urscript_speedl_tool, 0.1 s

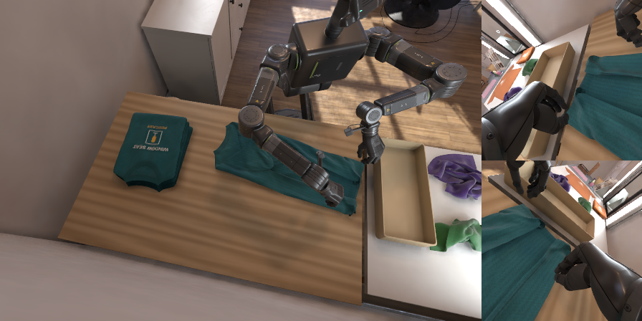R 339 982 278, -4 100 1, 98 4 -20, 0, tips 15 39 125, 21 51 126, 4 51 126, -13 53 122, -28 54 109. L 508 970 436, 0 100 0, -51 0 86, 9, tips 16 -37 122, 21 -60 124, 4 -62 124, -12 -64 122, -27 -66 109. Base. Camera 1070, -1 92 40, 100 1 0

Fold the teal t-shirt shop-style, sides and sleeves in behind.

speedl(in_tool([0.037, -0.115, 0.003, 0.00, 0.00, 0.00]), a=5) # right
rq_move(255) # right
set_thumb([0.000, 0.000, 0.000]) # right
set_index([0.001, -0.021, -0.008]) # right
set_middle([0.000, -0.017, -0.010]) # right
set_ring([0.000, 0.000, 0.000]) # right
set_little([0.000, 0.000, 0.000]) # right
speedl(in_tool([0.011, -0.015, 0.009, -0.02, -0.03, 0.21]), a=5) # left
rq_move(208) # left
set_thumb([0.000, 0.000, 0.000]) # left
set_index([0.000, 0.000, 0.000]) # left
set_middle([0.000, 0.000, 0.000]) # left
set_ring([0.000, 0.000, 0.000]) # left
set_little([0.000, 0.000, 0.000]) # left
set_base([0.000, 0.000, 0.00])
